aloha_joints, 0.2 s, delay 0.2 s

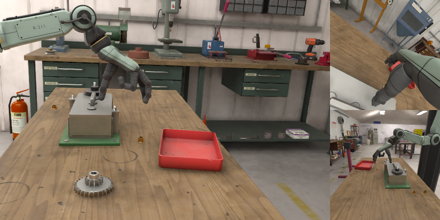R joints 59 9 96 -10 -69 17, 358 -487 119, 0 1 -100, 26 -97 -1, 115, tips 20 -13 147, 31 125 149, 8 126 149, -13 48 80. Torso joints 833. Base. Camera -639 -775 364, 95 15 -26, 17 -98 6
[1.024, 0.150, 1.671, -0.181, -1.206, 0.300, 1.00, 0.020, -0.013, 0.147, 0.031, 0.125, 0.149, 0.008, 0.126, 0.149, -0.013, 0.048, 0.080, 0.833, 0.000, 0.000, 0.000]

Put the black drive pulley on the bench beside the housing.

[1.000, 0.147, 1.705, -0.191, -1.239, 0.314, 0.84, 0.020, 0.001, 0.148, 0.031, 0.112, 0.150, 0.008, 0.116, 0.150, -0.013, 0.048, 0.080, 0.833, 0.000, 0.000, 0.000]
